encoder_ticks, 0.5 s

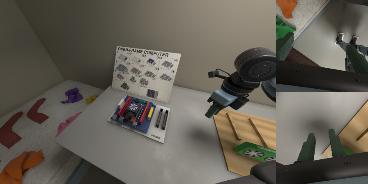R joints 119 76 -73 128 99 -102 37, 390 -350 134, 0 1 -100, 26 -97 -1, 29. L joints 126 94 -86 124 -85 97 -150, 358 460 102, -1 0 -100, 0 -100 0, 110. Torso joints 337. Base. Camera 220 -15 445, 74 -13 -66, -17 -99 0
3407,2918,1221,3499,3173,890,2467,29,3477,3123,1075,3458,1078,3153,338,110,337,0,0,2048

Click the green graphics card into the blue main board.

3438,3190,1209,3565,3208,888,2043,29,3479,3122,1078,3457,1080,3157,339,110,335,0,0,2048
